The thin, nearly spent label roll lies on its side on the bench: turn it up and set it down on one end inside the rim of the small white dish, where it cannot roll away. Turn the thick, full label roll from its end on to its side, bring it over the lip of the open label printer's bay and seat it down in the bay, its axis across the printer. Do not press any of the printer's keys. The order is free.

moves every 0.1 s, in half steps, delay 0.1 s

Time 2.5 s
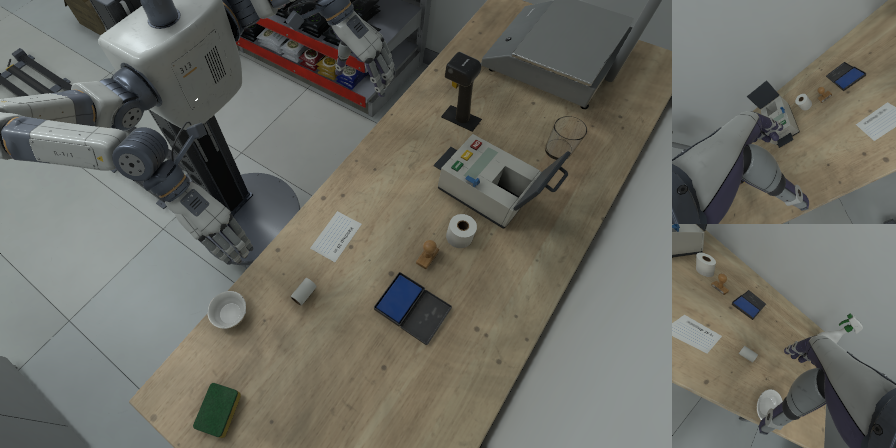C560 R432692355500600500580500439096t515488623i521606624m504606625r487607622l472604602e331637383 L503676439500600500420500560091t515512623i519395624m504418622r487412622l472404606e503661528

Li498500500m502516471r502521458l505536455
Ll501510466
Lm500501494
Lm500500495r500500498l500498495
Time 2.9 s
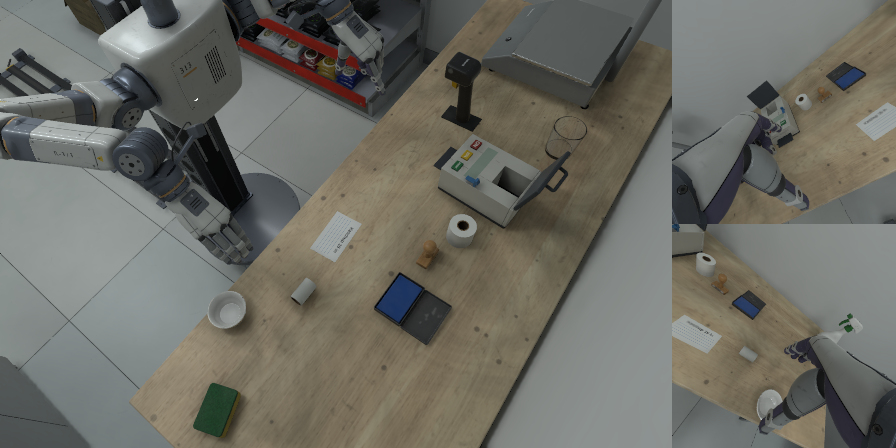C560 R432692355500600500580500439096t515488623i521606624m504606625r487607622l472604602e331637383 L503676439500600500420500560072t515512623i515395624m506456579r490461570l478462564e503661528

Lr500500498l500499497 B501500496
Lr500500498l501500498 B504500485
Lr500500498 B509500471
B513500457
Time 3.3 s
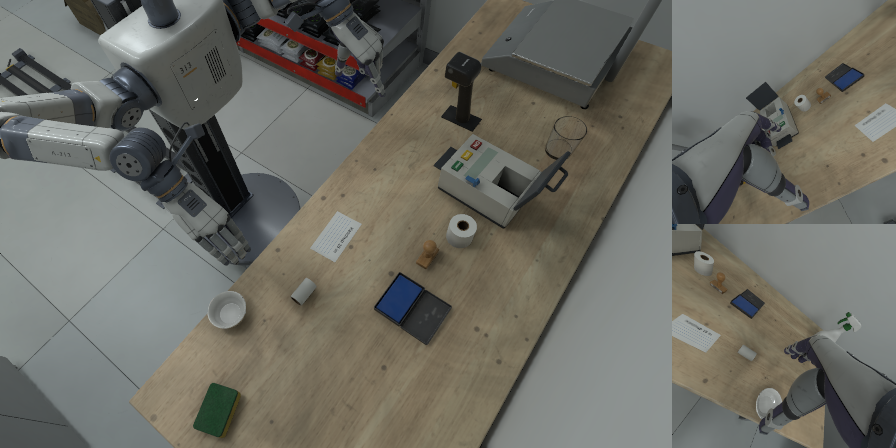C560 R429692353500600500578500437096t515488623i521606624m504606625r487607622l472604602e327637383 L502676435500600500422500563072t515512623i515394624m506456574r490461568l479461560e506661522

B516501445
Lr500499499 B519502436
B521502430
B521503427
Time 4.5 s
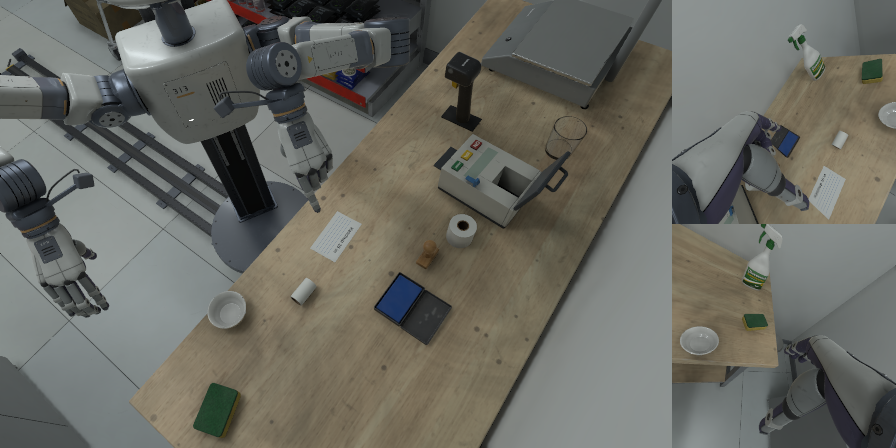C560 R370692332500600500539500408096t515488623i521606624m504606625r487607622l472604602e295637407 L473676371500600500461500592072t515512623i515394624m506456574r490460566l479461560e517661448

hold
hold
hold
hold
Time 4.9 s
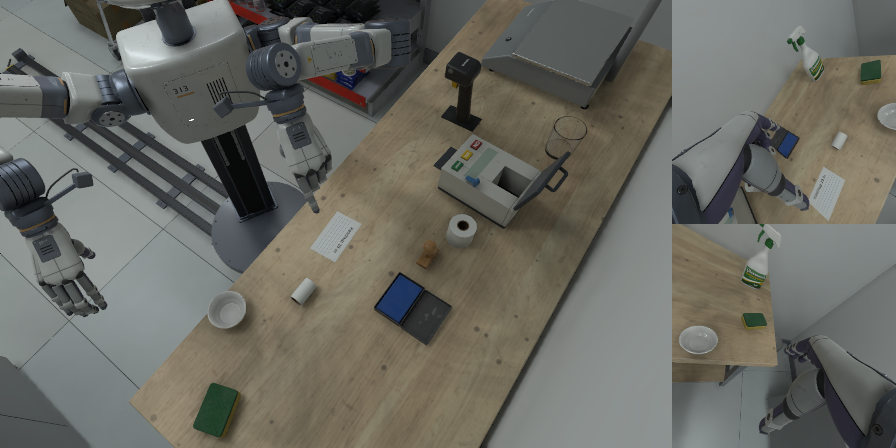C560 R371692333500600500540500408096t515488623i521606624m504606625r487607622l472604602e296637406 L473676371500600500460500592072t515512623i515394624m506456574r490460566l479461560e518661449

L498516495496496505500t500489502i500511502
L498532490493492510500
L497552483488488516500t500487501i500514501
L498568477484484519500t500490500i500511500
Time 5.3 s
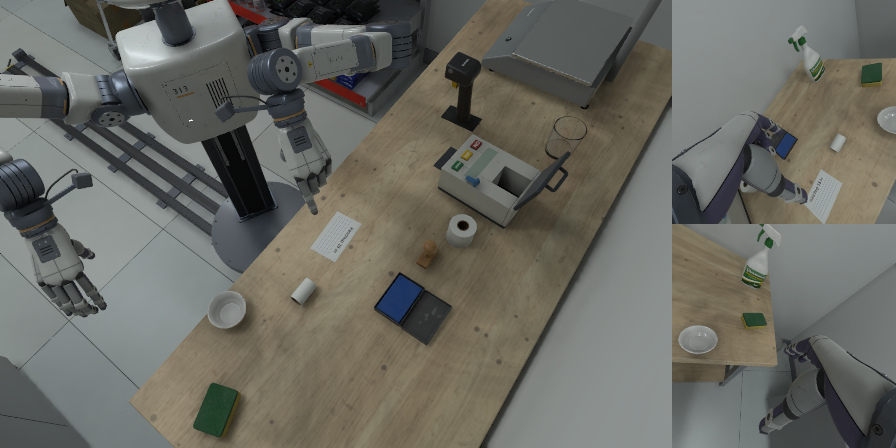C560 R371692333500600500539500408096t515488623i521606624m504606625r487607622l472604602e296637406 L473680370495600496457501590056t515502625i515405626m506456574r490460566l479461560e520665449

L496582471482482523500t500491499i500510499
L494588471481480526500t500491499i500503499
L494592471478480527500t500497500i500504500e519562511
L493592472478480527500t500501500i500501500
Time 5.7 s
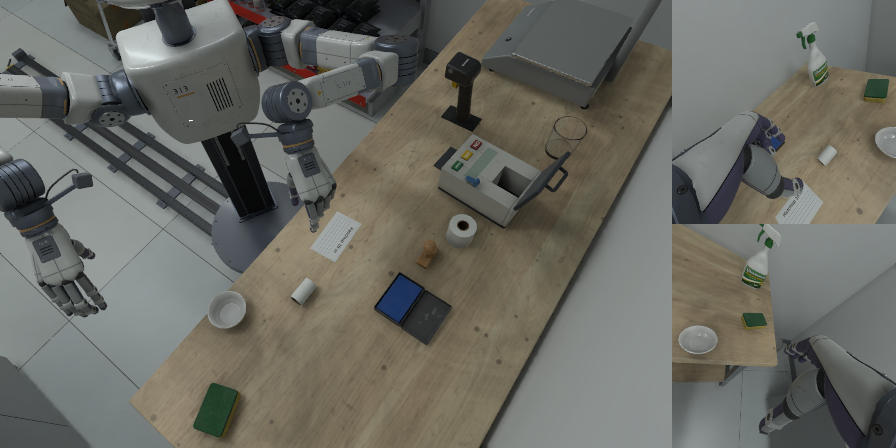C560 R371692332500600500539500408096t515488623i521606624m504606625r487607622l472604602e296637406 L471697363480596482445504583039t515490624i515416625m506456574r490460566l479461560e524678450

L493592472478480527500t500495500i500508500m500500499r500500499l500500499
L493592470480478528500t500497500i500501500m499500500l500499500
L493592470481478526500t500492500i500508500m500500499l500500499
L493590470479480525500t499500500i500498500m500500501l500500501e498568504
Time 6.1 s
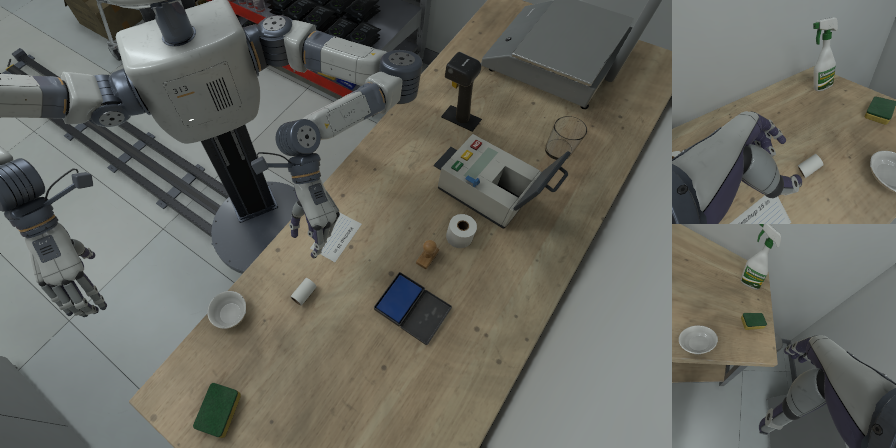C560 R371692333500600500539500408096t515488623i521606624m504606625r487607622l472604602e296637406 L469716356466587464432504573034t515487624i515421625m506456574r490460566l479461559e525693452

L491586473480480523500t500501500e497566505
L494578477482482523500e492564503
L494562481485486517500e490558502
L496544485489490513500e491540500
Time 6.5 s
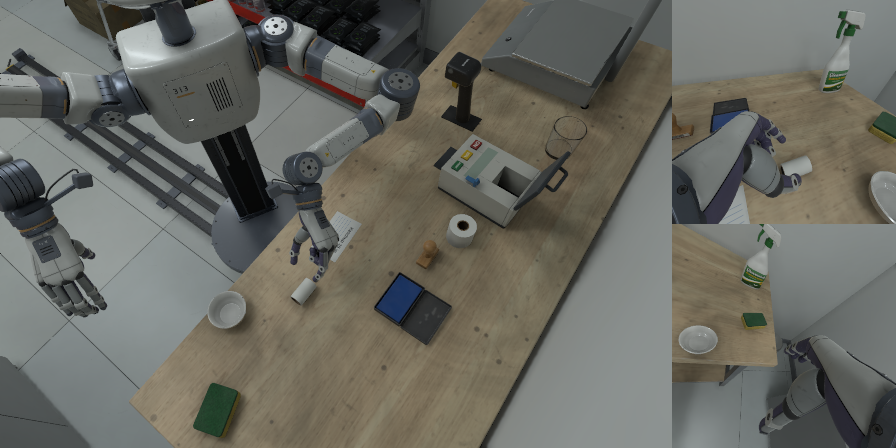C560 R371692332500600500539500408096t515488623i521606624m504606625r487607622l472604602e296637406 L467733350459575448423501563034t515487624i515419625m506456575r490460566l479461560e524706452

L497524492494494508500
hold
hold
hold
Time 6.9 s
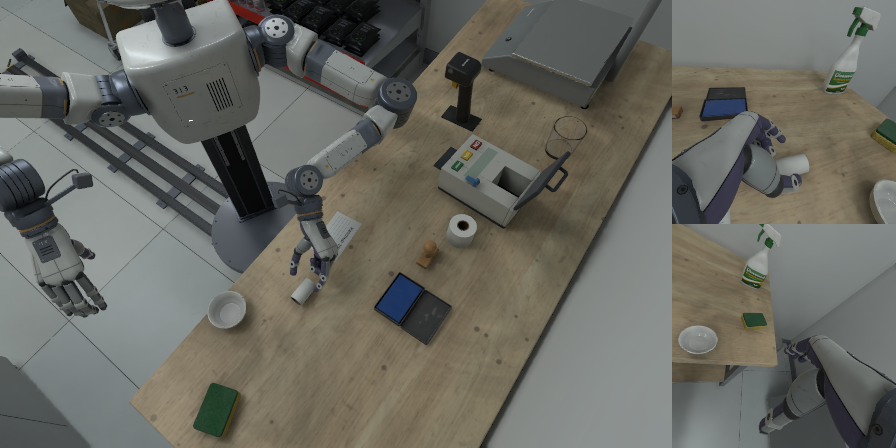C560 R371692332500600500539500408096t515488623i521606624m504606625r487607622l472604602e296637406 L467737349457571444420500560034t515487624i515419625m506456575r490460566l479461560e523709452

hold
L500508500t500497500i500503500m500500499l500500499
L502516501t500491499i500509499m500500498r500500499l500500498
L502526501t500496500i500504500m500500499r500499500l501500500
L502534501t500491499i500508499m500500498r500499498l501500498
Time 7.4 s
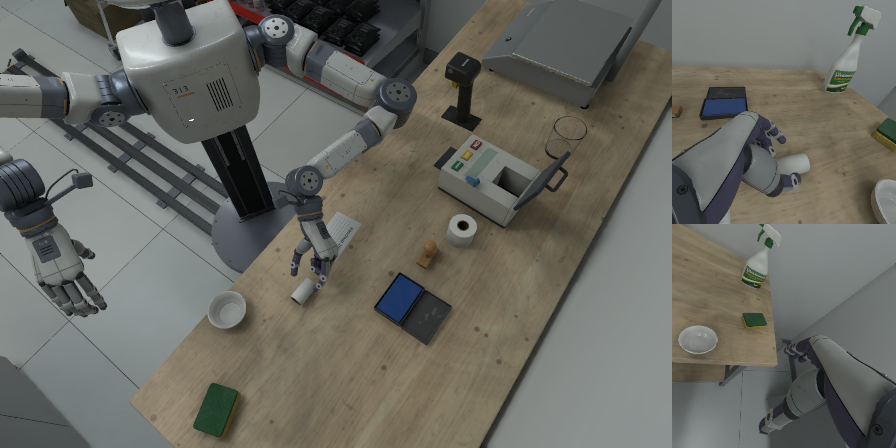C560 R371692332500600500539500408096t515488623i521606624m504606625r487607622l472604602e296637406 L467739349457571444420500560026t515482624i515425625m506456573r490460565l478461559e523710453

L502536501t500502500i500497500m500500501r500500501l500500501
L500530500
L500522500i500496501
L500514500
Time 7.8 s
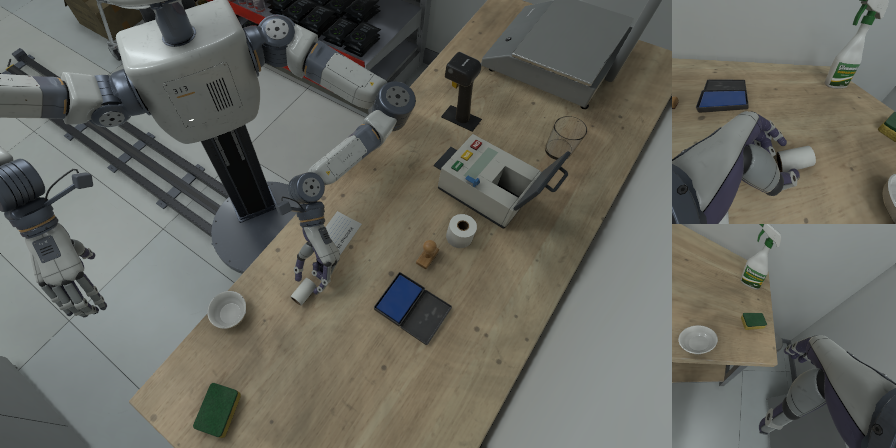C560 R371692332500600500539500408096t515488623i521606624m504606625r487607622l472604602e296637406 L467745349457571444420500560026t515481624i515424625m506456574r490460566l479461559e523713454

L502508501
hold
hold
Lt500494500i500506500
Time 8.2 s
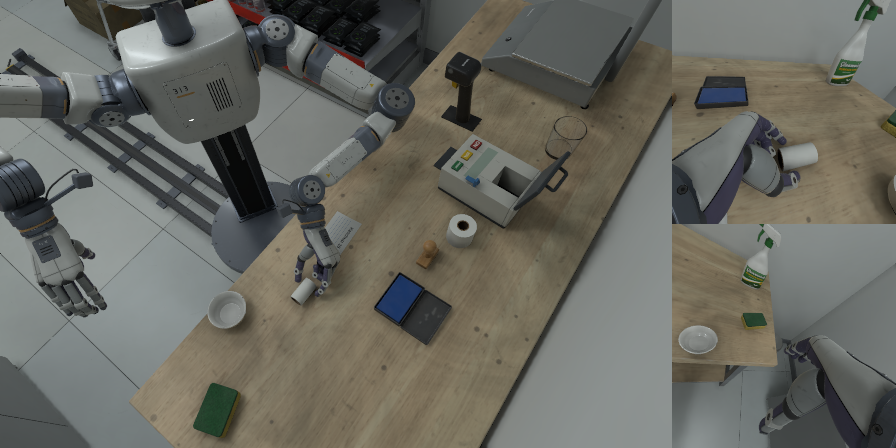C560 R371692332500600500539500408096t515488623i521606624m504606625r487607622l472604602e296637406 L467747349457571444420500560028t515483624i515423625m506456574r490460566l478461560e522714454

Lt500488500i500512500
Lt500489500i500512500
Lt500498500i500503499
Lt500493498i501508497m500500498r500500498l501500498
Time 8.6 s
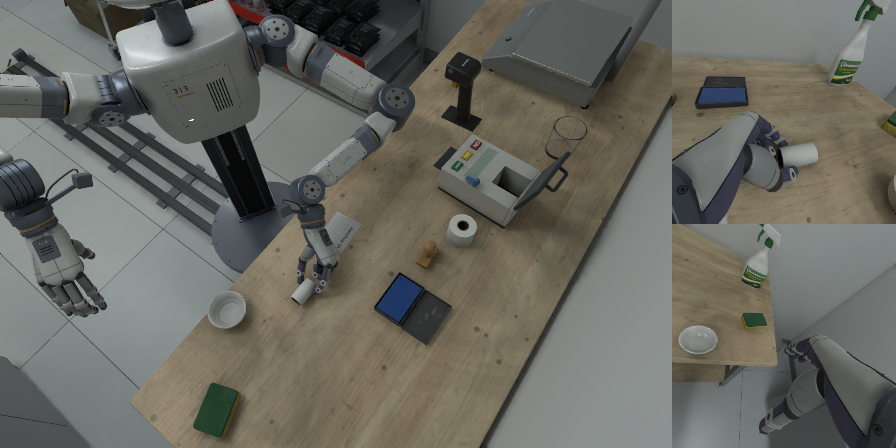C560 R371692332500600500539500408096t515488623i521606624m504606625r487607622l472604602e296637406 L467747349457571444420500560017t515476625i515431626m506456574r490460566l478461560e522714454

Lt501486496i502514496m500500497r500500497
Lt502484496i502514496m500500497r500500497l501500497
Lt502484496i502516496m500500497r500500497
Lm500500497r500500497l501500497
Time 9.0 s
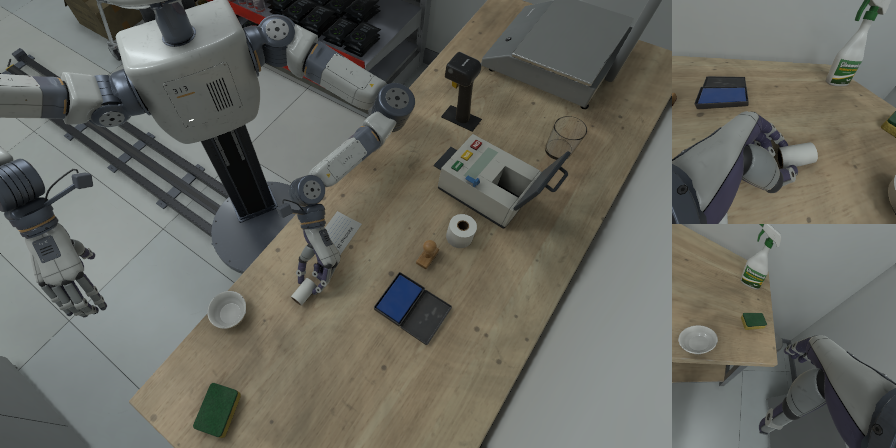C560 R371692332500600500539500408096t515488623i521606624m504606625r487607622l472604602e296637406 L467747349457571444420500560015t515474624i516432625m506456571r490460563l479461557e522714454

Lt501484496m500500497r500500497
Lm500500497r500500497l500500498
Lm500500497r500499497l500500498
L498494499501502498500
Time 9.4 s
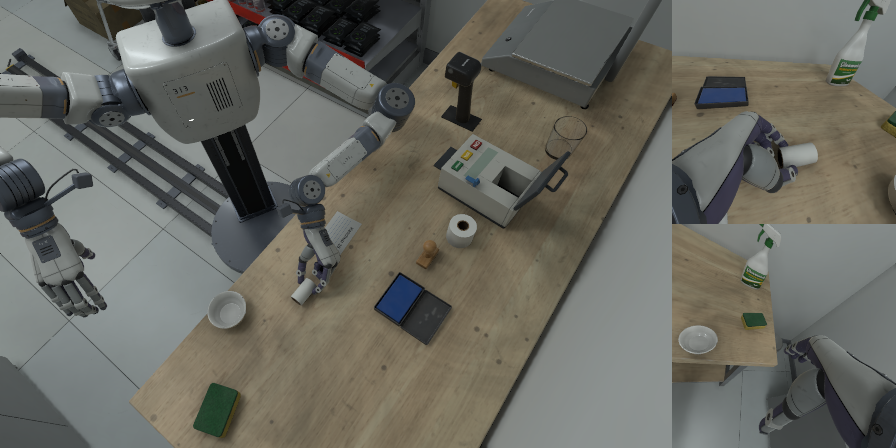C560 R371692332500600500539500408096t515488623i521606624m504606625r487607622l472604602e296637406 L467747349457571444420500560015t515475624i516433625m506456567r490460559l479461554e522714454

L498484499t502484496m500500497r500499498l500499498e503484495
L496474498501504494500e504478493
L495466497502508487500e503474490
L490462497502514481500m500499499r499499499l500499499e499468484
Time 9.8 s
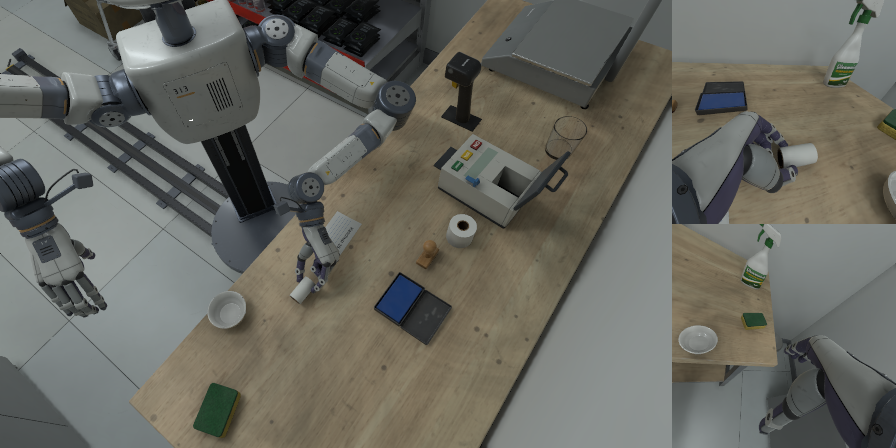C560 R371692332500600500539500408096t515488623i521606624m504606625r487607622l472604602e296637406 L467743349458572445422502562015t515475624i516433625m506456564r490459557l479460552e523712453

L487462496503518475500e500462482
L481464493503520470500e497462479
L477466493504522469500i502515496r500498499l500499499e491462473
L475468492504522469500e489462472
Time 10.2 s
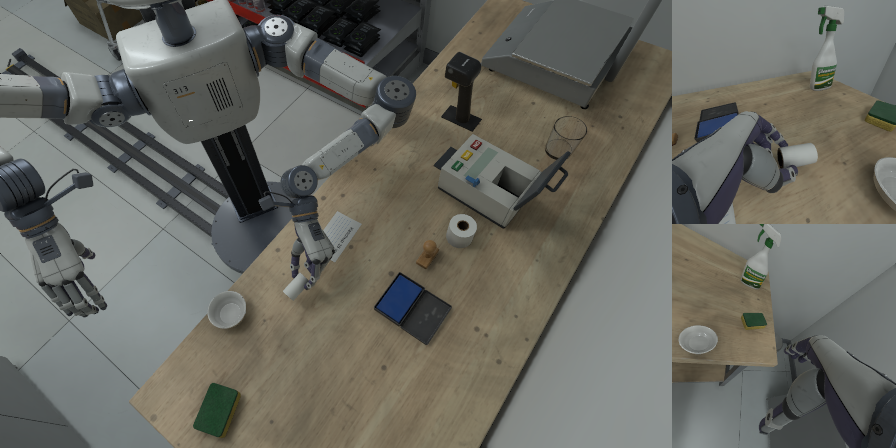C560 R371692332500600500539500408096t515488623i521606624m504606625r487607622l472604602e296637406 L463735348467582453434516574016t515475624i516433625m506455563r490458556l478459551e522703448

L473472491504522469500e487460472
L469474490504522469500
L469476490504522469500
L467478490504524469500
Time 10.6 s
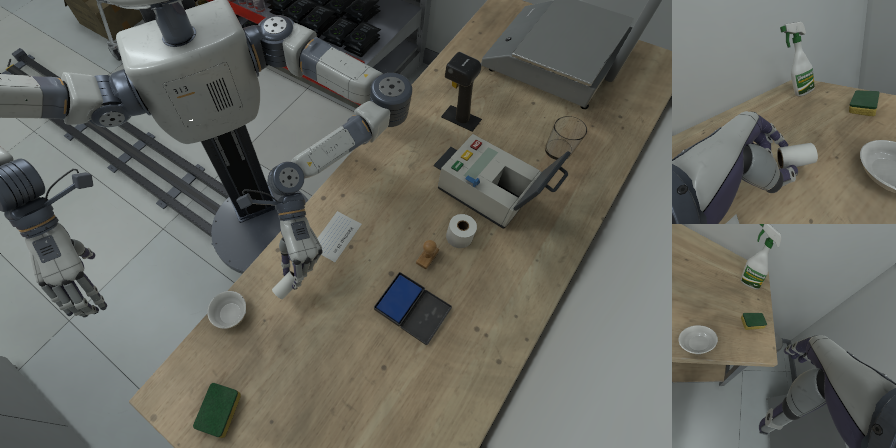C560 R371692332500600500539500408096t515488623i521606624m504606625r487607622l472604602e296637406 L458730346480589460452527583016t515475624i516432625m506455563r490457556l478458550e519695442

L464480491504524469500
L462482491504522469500
L463486489504522469500
L463488489503522470500
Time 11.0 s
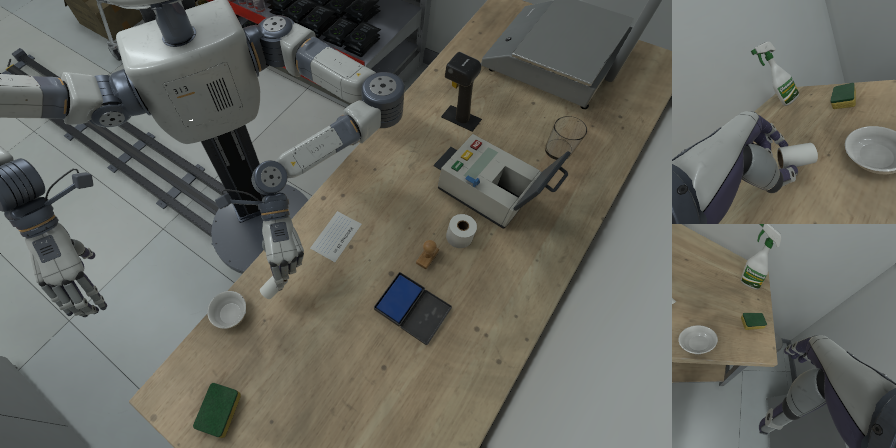C560 R371692332500600500539500408096t515488623i521606624m504606625r487607622l472604602e296637406 L451727344494593464473533590016t515475624i516432625m506455563r490457556l478458550e513689435

L462488491503522470500e471462473
L462490491504522469500e466464470
L461492490502522468500e467466473
L461496490504522469500e463476471
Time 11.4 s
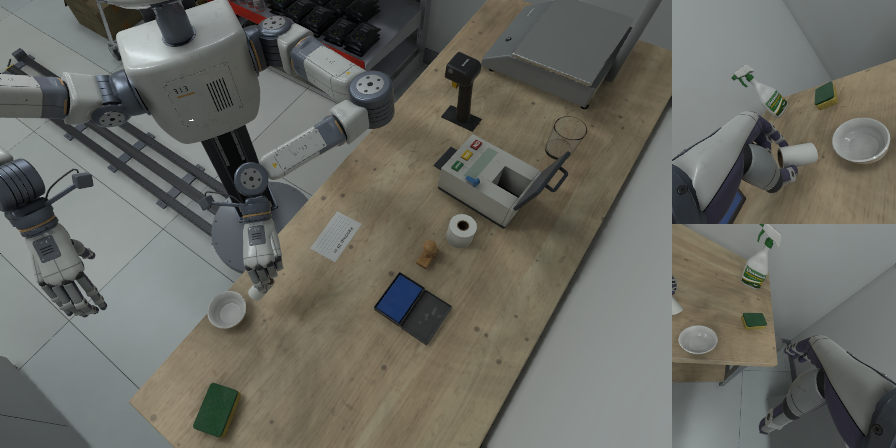C560 R371692332500600500539500408096t515488623i521606624m504606625r487607622l472604602e296637406 L444725342510594466495534594016t515475624i516432625m506455563r490457556l478458550e507682429

L461496490504522469500e462474473
L461498490504522469500e461474474
L461500490504522469500
L461502490504522469500
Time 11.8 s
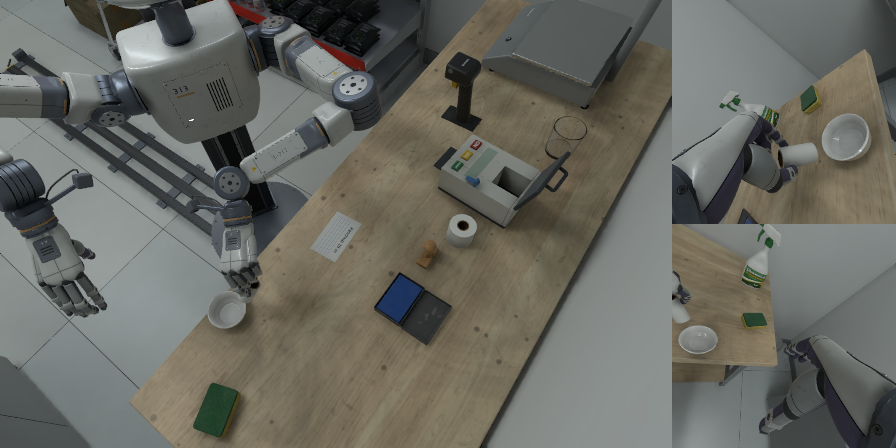C560 R371692332500600500539500408096t515488623i521606624m504606625r487607622l472604602e296637406 L437724340524591467515530594016t515475624i516432625m506455563r490457556l478458550e501678425

L460502491502522468500
L461506492503522470500
L461508492503522470500
L462512491504522469500
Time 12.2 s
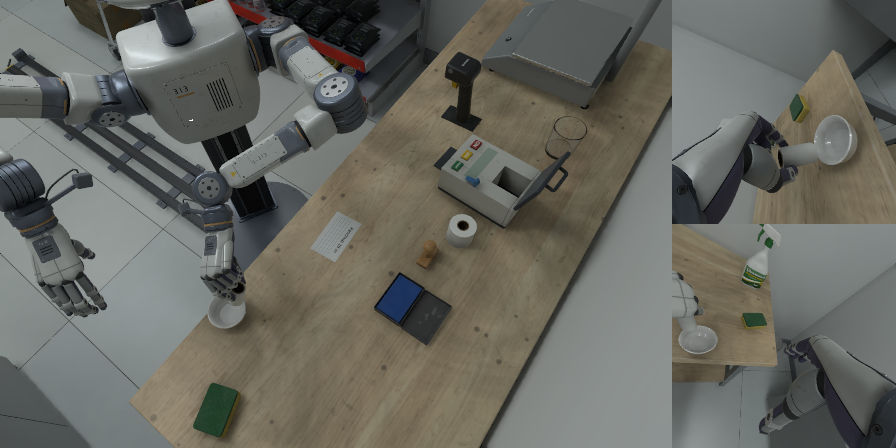C560 R371692332500600500539500408096t515488623i521606624m504606625r487607622l472604602e296637406 L429725338540584463538521590016t515475624i516432625m506455563r490457556l478458550e490673419

L462514491504524469500e453482482
L467514490503522470500
L470516494502520472500
L475514497502516477500
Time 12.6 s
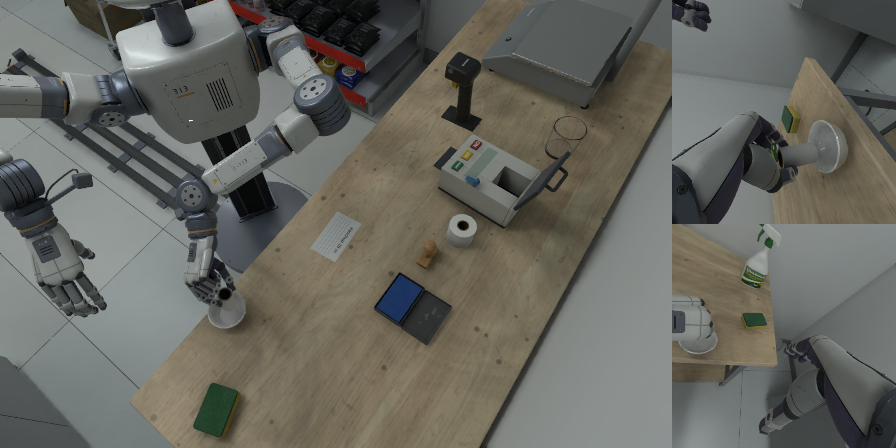C560 R371692332500600500539500408096t515488623i521606624m504606625r487607622l472604602e296637406 L422728336552575458555508583016t515475624i516432625m506455563r490457556l478458550e481670416

L482512496502512483500e476504490
L488508497501508489500e487508494
Le497510496
hold
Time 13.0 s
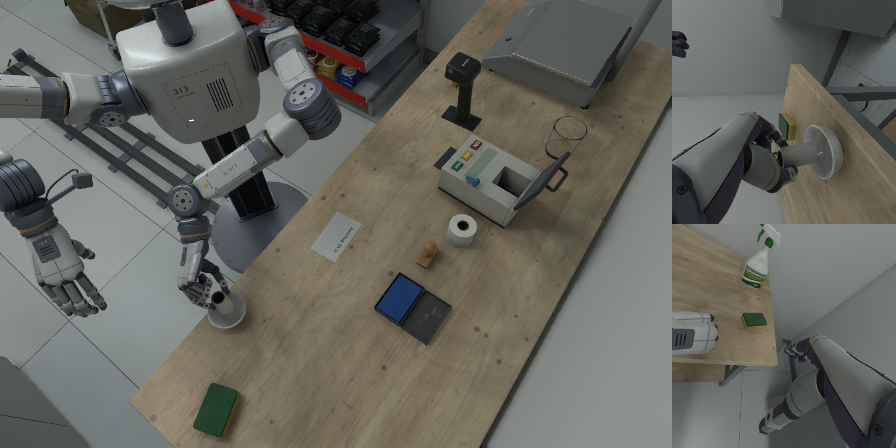C560 R371692332500600500539500408096t515488623i521606624m504606625r487607622l472604602e296637406 L419729335555570455561502579016t515475624i516432625m506455563r490457556l478458550e477672414

hold
hold
L500508500
L498516499
L498526499501500498500e500526496
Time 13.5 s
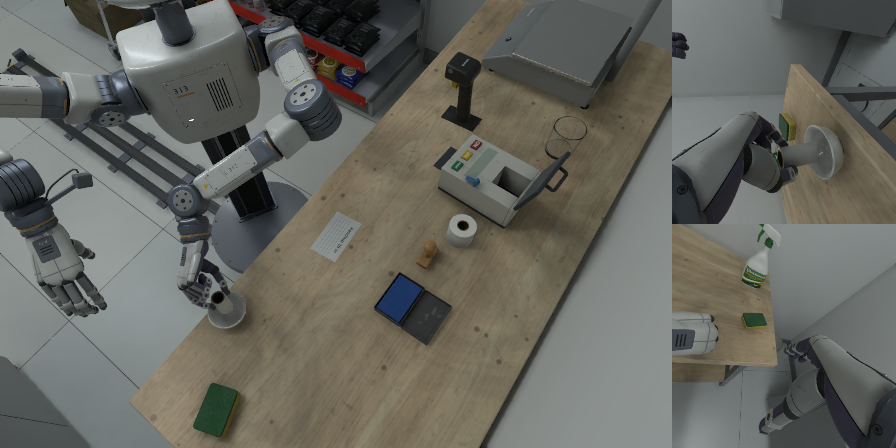C560 R371692332500600500539500408096t515488623i521606624m504606625r487607622l472604602e296637406 L419730335555570456561502579016t515475624i516432625m506455563r490457556l478458550e477673414

L498530499e504544493
L500530500e504538495
L500526500e502526496
L500518500e499516497
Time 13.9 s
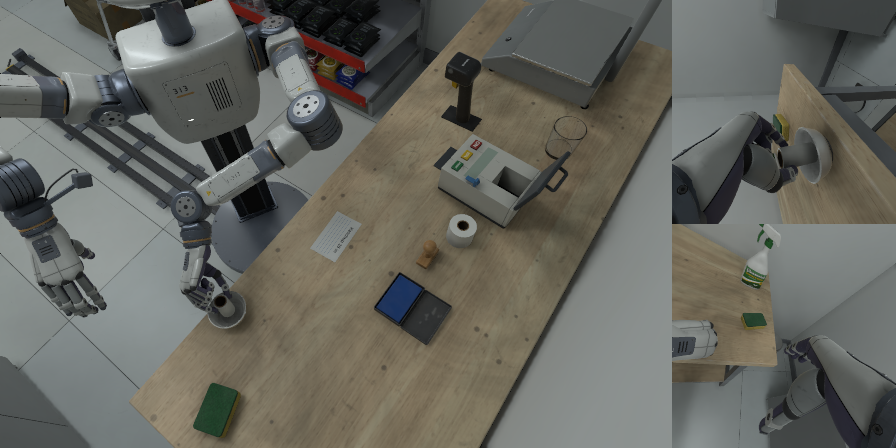C560 R371692332500600500539500408096t515488623i521606624m504606625r487607622l472604602e296637406 L419736335556570456561502579016t515475624i516432625m506455563r490457556l478458550e478680413

L500512500e498504499
L500508500e498504499
L500504500
hold
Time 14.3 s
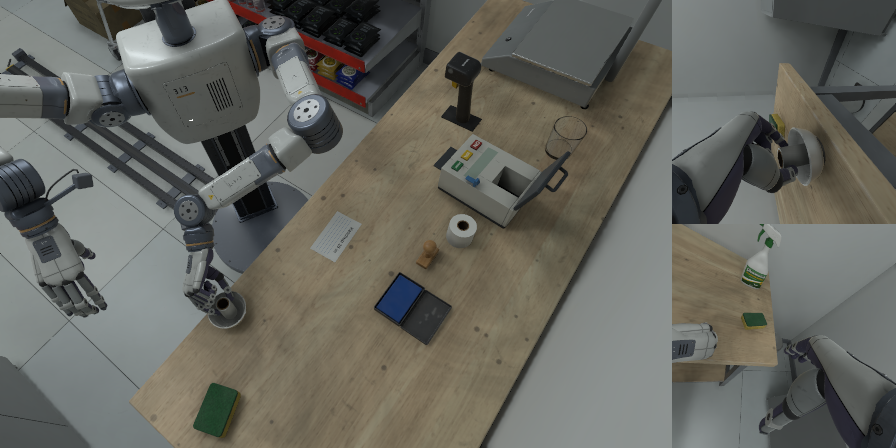C560 R371692332500600500539500408096t515488623i521606624m504606625r487607622l472604602e296637406 L419739335556570456561502579016t515475624i516432625m506455563r490457556l478458550e478681413

hold
hold
L500502500
L500504500
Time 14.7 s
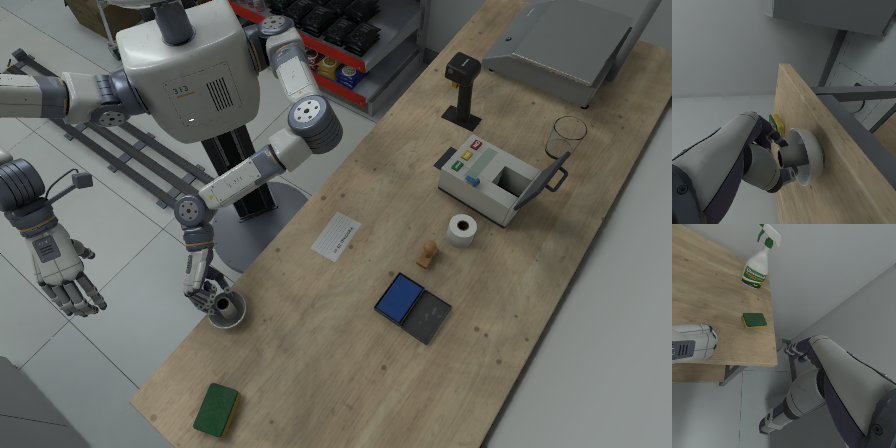C560 R371692332500600500539500408096t515488623i521606624m504606625r487607622l472604602e296637406 L419739335556570456561502579016t515474624i516432625m506455563r490457556l478458550e478681413

L500506500
L500508500e503516499
L500500500e500500500
Lt504484496
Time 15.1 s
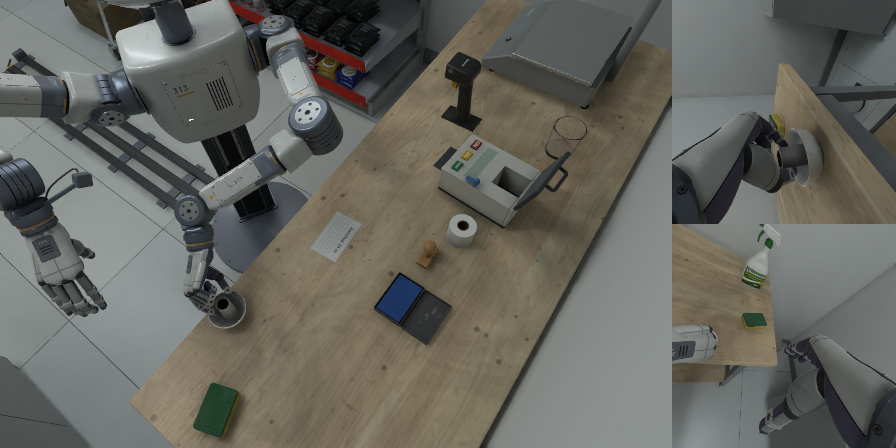C560 R371692333500600500539500408096t515488623i521606624m504606625r487607622l472604602e296637406 L419739335556570456561502579016t514474624i515432625m506455563r490457556l478458550e478682413

hold
hold
hold
hold
Lt502488497i501511497
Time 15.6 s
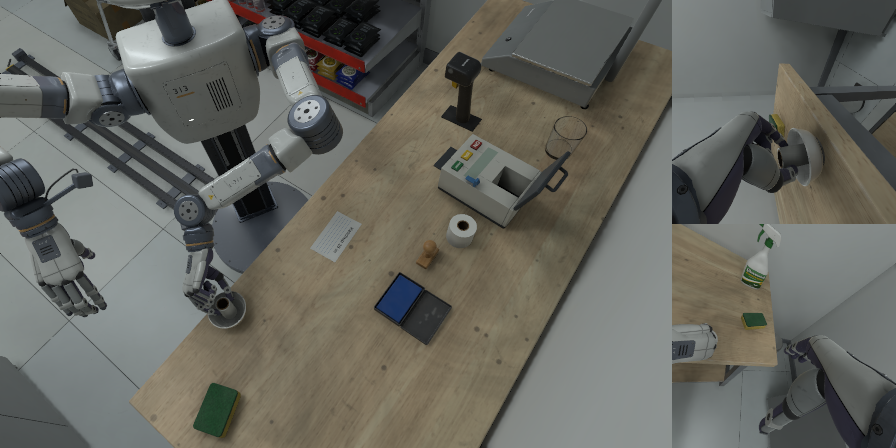C560 R371692333500600500539500408096t515488623i521606624m504606625r487607622l472604602e296637406 L419739335556570456561502579017t515475624i515431625m506455563r490457556l478458550e478681413

Lt500496499i500504499
Lt500501500i500499500
Lt500503500i500497500
Lt501504500i501496500
hold
Lt500502500i500498500m500501503r500501502l500501501
Lt499502500m500500506r500504504l501502505
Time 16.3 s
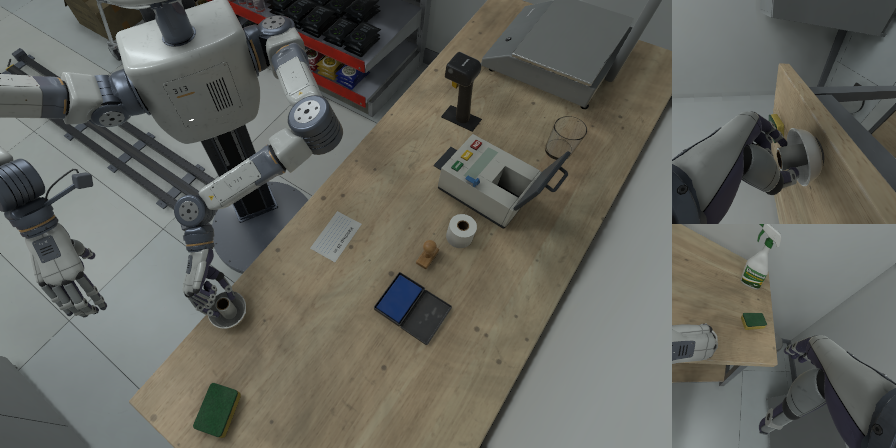C560 R371692332500600500539500408096t515488623i521606624m504606625r487607622l472604602e296637406 L419739335556570456561502579022t516479624i516428625m506455563r490457556l478458550e478681413

L500498500t499507500i499494500m500500506r500501505l500501504
L502488501t500518500i500482500m500500506r500501503l501502504
L504474502t500521500i500478500m500501505r500499504l501501504
L515460505500496500500m500501504l501501504
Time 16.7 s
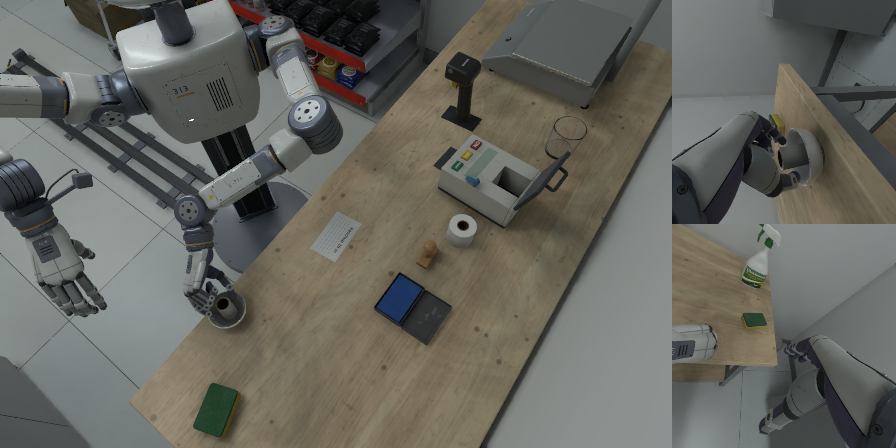C560 R371692332500600500539500408096t515488623i521606624m504606625r487607622l472604602e296637406 L419738335556570456561502579041t515491624i515414626m506456571r490459561l478461556e478680413

L531450509502492501500r500500503
L555448516502486501500r500500502
L574450523500482500500l500500501e547462527
L592458527500478500500r500501501e555464533
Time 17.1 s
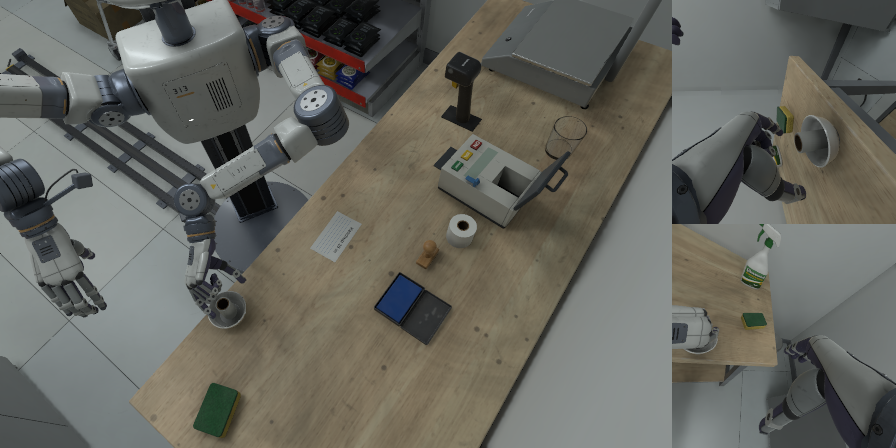C560 R370692332500600500539500408096t515488623i521606624m504606625r487607622l472604602e296637406 L427728338558571460555502583057t515502624i515404625m506457574r490459565l479461559e486674417

L601466529500478500500r500501501e559472538
L607474532503476499500r500501501e566480543
L609482533503476499500e561486543
L607486532500476500500e559492544
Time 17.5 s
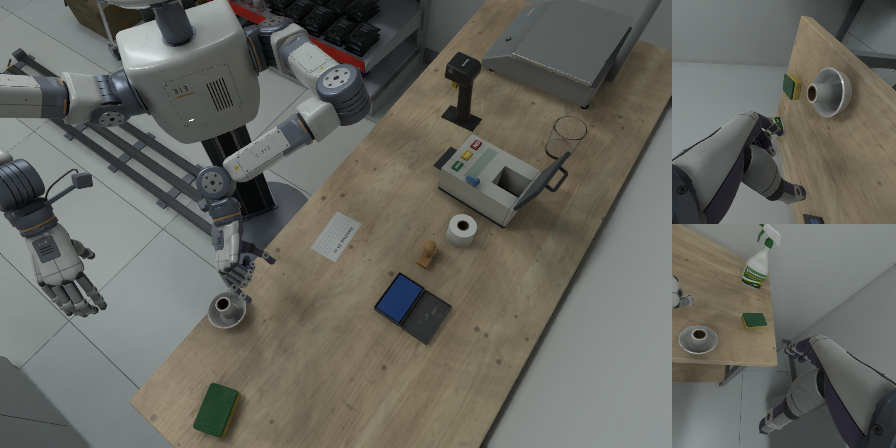C560 R371692332500600500539500408096t515488623i521606624m504606625r487607622l472604602e296637406 L449721345564571470541501591057t515503624i515404625m506457574r490460566l479461560e499669426

L607492532500476500500e557492548
L609494533501476498500
L609494533503476499500
L611498532502476501500
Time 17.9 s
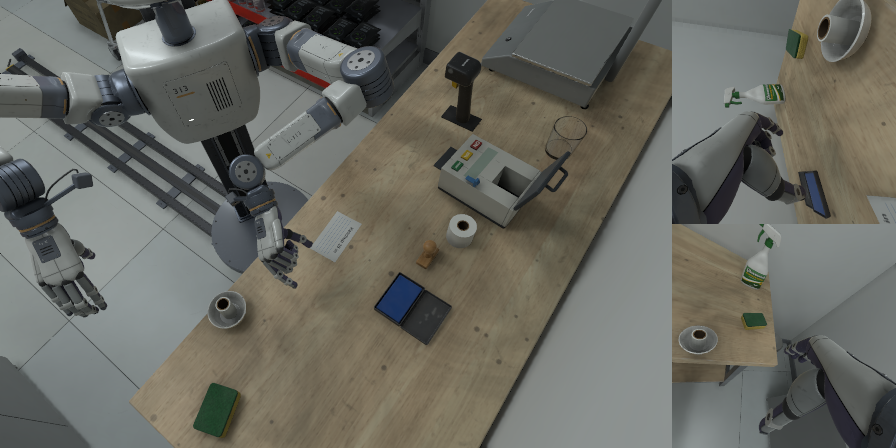C560 R371692332500600500539500408096t515488623i521606624m504606625r487607622l472604602e296637406 L469719351568571480527501596057t515503624i515404625m506457574r490460566l479461560e508668433

L609500531500478500500e547502554
L609504533501478498500e543500554
L609504533501476498500e539504552
L609508533500476500500e535510551
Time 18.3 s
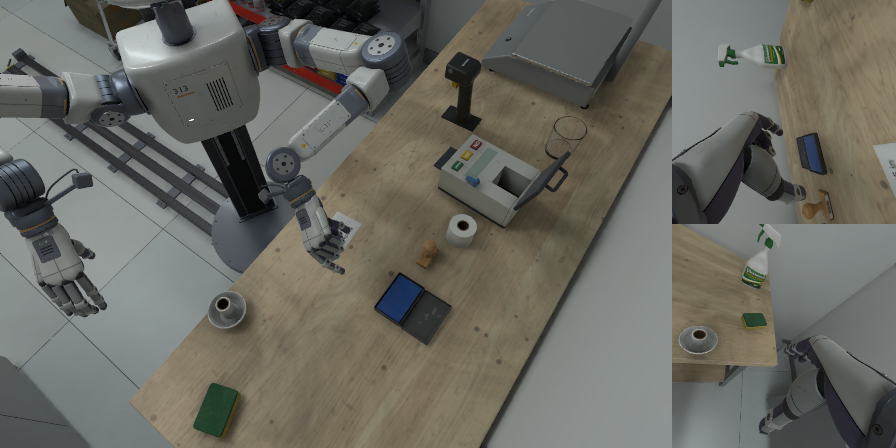C560 R371692332500600500539500408096t515488623i521606624m504606625r487607622l472604602e296637406 L495719359570571493509501600057t515503624i515404625m506457574r490460566l479461560e520669447

L609510531500476500500e535512552
L611510532500476500500e531512551
L610514534502476501500e526514546
L609518533502478501500e523514544
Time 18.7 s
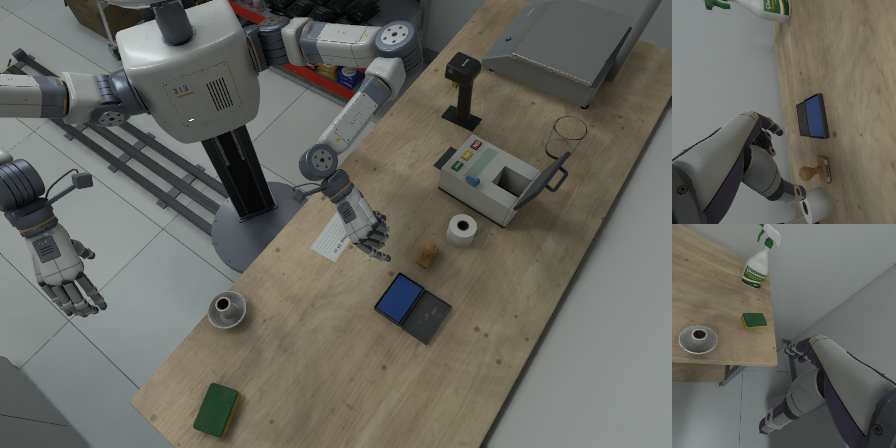C560 R371692332500600500539500408096t515488623i521606624m504606625r487607622l472604602e296637406 L518721366570571506491501600057t515503624i515404625m506457574r490460566l479461560e527672458

L609520533501478498500e520516541
L608522530501476498500e518520536
L605526531500476500500e515518529
L600530529500478500500e512518526
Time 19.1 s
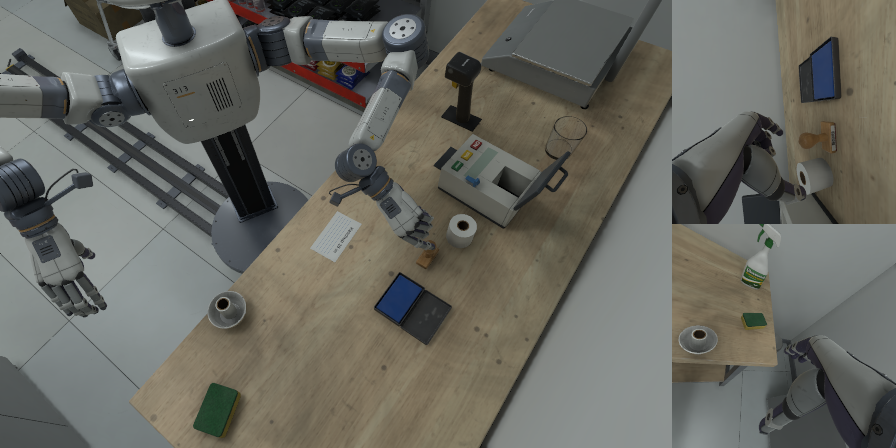C560 R371692332500600500539500408096t515488623i521606624m504606625r487607622l472604602e296637406 L540726374568571518475499597057t515503624i515404625m506457574r490460566l479461560e530676466

L590528526501480498500e508514520
L570526521501486498500
L550518516500490500500
L527510509500494500500
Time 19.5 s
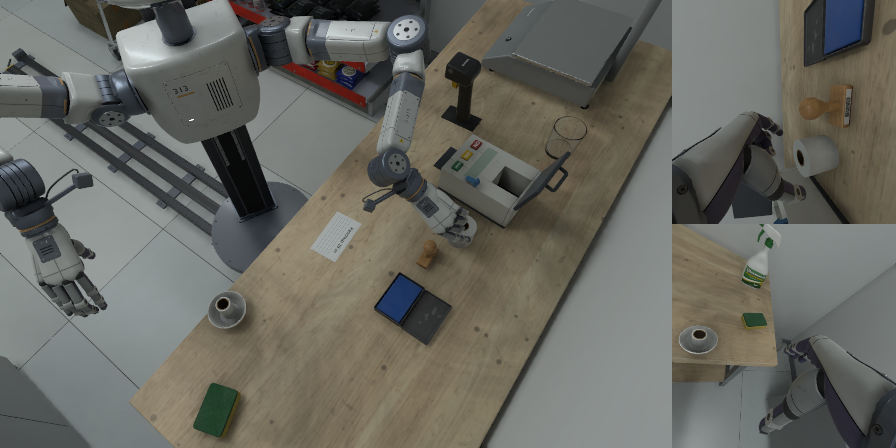C560 R371692332500600500539500408096t515488623i521606624m504606625r487607622l472604602e296637406 L556731378566571526464499593057t515503624i515404625m506457574r490460566l479461560e532678468

hold
hold
hold
hold
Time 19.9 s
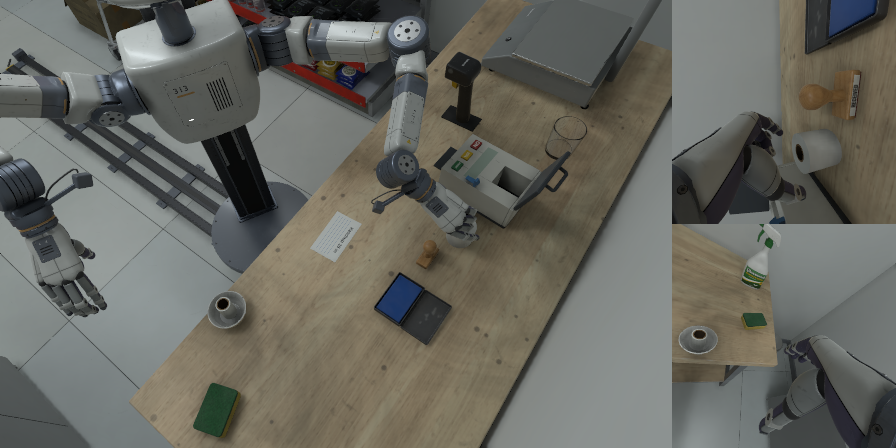C560 R371692332500600500539500408096t515488623i521606624m504606625r487607622l472604602e296637406 L559732380565571528461499592057t515503624i515404625m506457574r490460566l479461560e532679469

L498510499t500497500i500502500
L498522499t500492501i500507501m500500499r500500499l500500499
L501532498498500499500t500497500i500503500m500500501r499500500l500499500
L501534498t500492501i500507501m500500499r500500499l500499499
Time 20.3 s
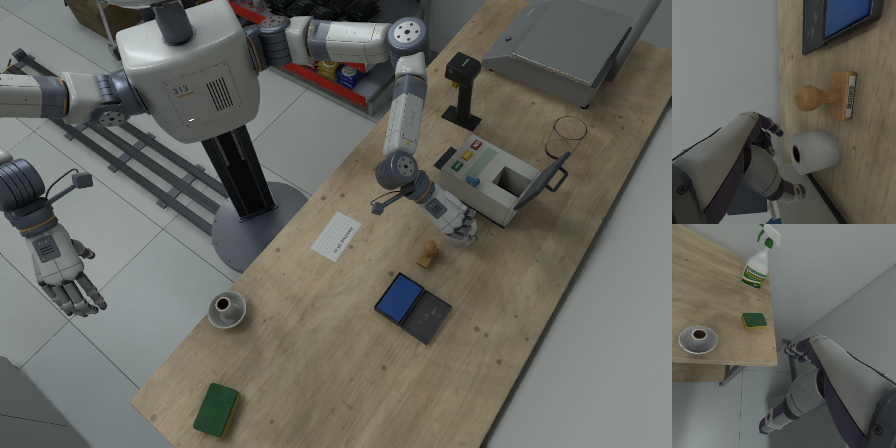C560 R371692333500600500539500408096t515488623i521606624m504606625r487607622l472604602e296637406 L559735379565571528461499592050t515498624i515408626m506457574r490460565l478461559e532680468

L501530498t500501500i500499500m500500501r500500501l501500501
L500522500t500502500
L500512500
hold
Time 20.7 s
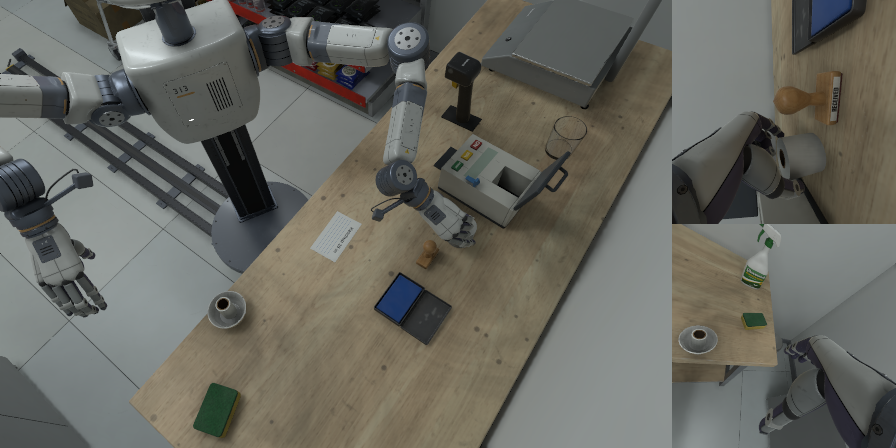C560 R371692332500600500539500408096t515488623i521606624m504606625r487607622l472604602e296637406 L559740379565571527461500592049t515497625i515409626m506457574r490460566l479461560e532682467

hold
Lt500495500i500504500
Lt500489500i500510500
Lt500489500i500510500
Lt500491500i500510500
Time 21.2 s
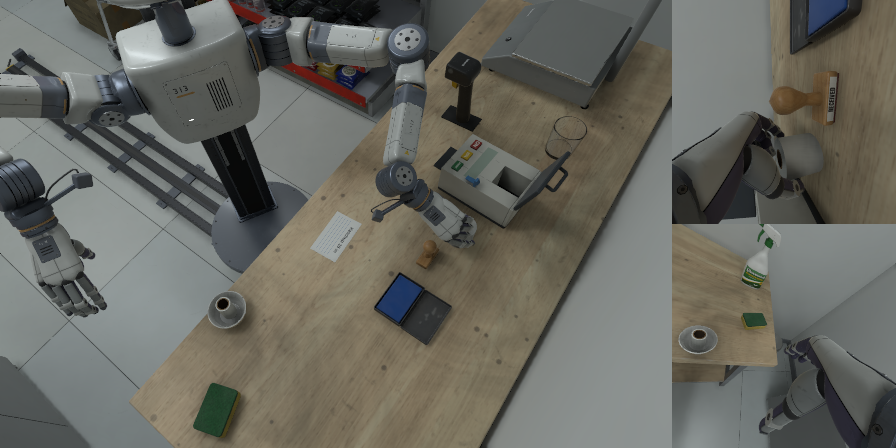C560 R371692332500600500539500408096t515488623i521606624m504606625r487607622l472604602e296637406 L559741379565571527461500592040t515491625i515415626m506457575r490460566l479461560e532683467

Lt500495500i500504500m500500499r500500499l500500499
Lt501483498i501516498m500500497r500500497l500500498
Lt502471495i503528495l500500497
Lt502470495i503529495m500500497r500500497l501500497
Lt502467493i503532493m500500497r500500497
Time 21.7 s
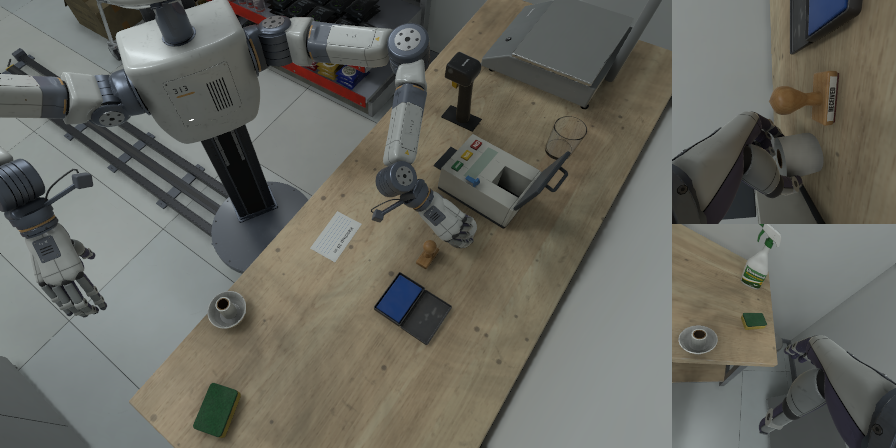C560 R371692332500600500539500408096t515488623i521606624m504606625r487607622l472604602e296637406 L559741379565571527461500592037t515489625i516417626m506457572r490460564l479461557e532683467

Lm500500497r500500497l501499497
Lm500500497r500500497
Lm500500497r500500497l500500498
Lm500500497r500499497l500500498
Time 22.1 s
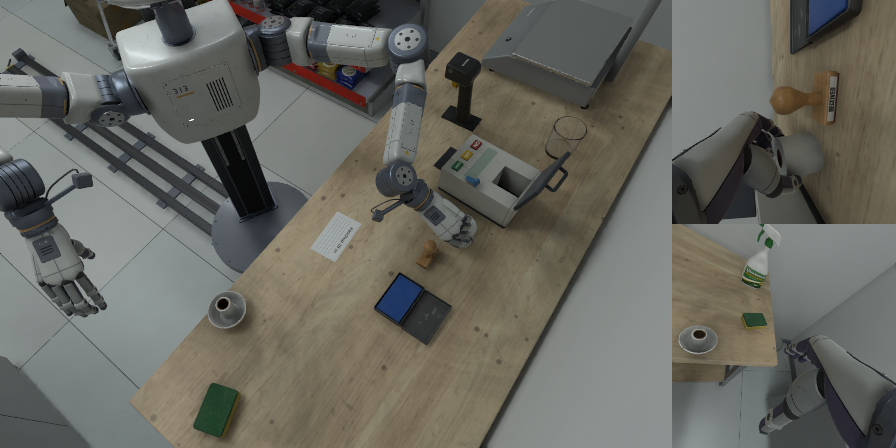C560 R371692332500600500539500408096t515488623i521606624m504606625r487607622l472604602e296637406 L559741379565571527461500592036t515488625i516417626m506457568r490460560l479460554e532683467

hold
L500496500499500502500m500500497l500499498
L497488501496500503500
L495480502493496505500m500499498r499499499l500499499
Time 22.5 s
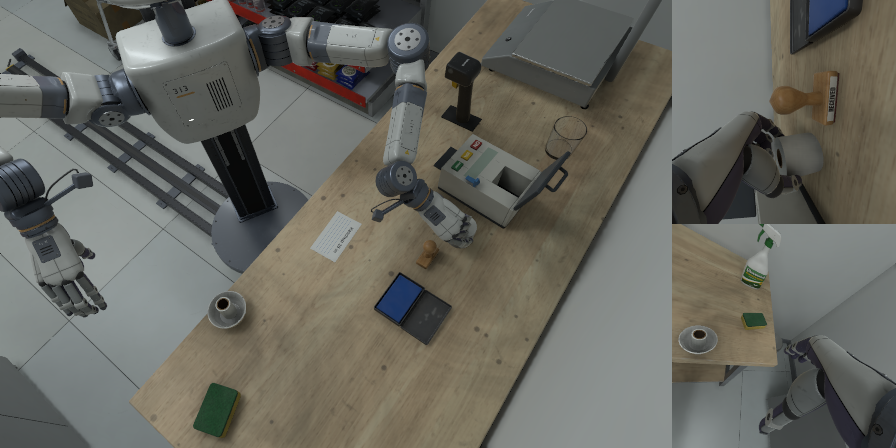C560 R371692332500600500539500408096t515488623i521606624m504606625r487607622l472604602e296637406 L559740379565571527461500592036t515488625i516417626m506457564r490459558l479460552e532682468

L490474506489492508500e502486510
L486476511482488514500
L484480514476486517500m500499500r500499499l500499499
L483486516474484521500
